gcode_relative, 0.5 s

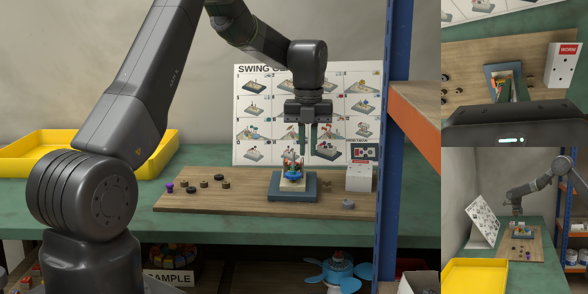R 690 -8 96, 0 0 -100, 46 -89 0, 14. Base. Camera -322 -582 467, 73 61 -30, 63 -77 -4

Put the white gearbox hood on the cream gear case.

G91 G1 X50.6 Y-80.4 Z-11.7 A0.0 B0.0 C-3.8 S71.7
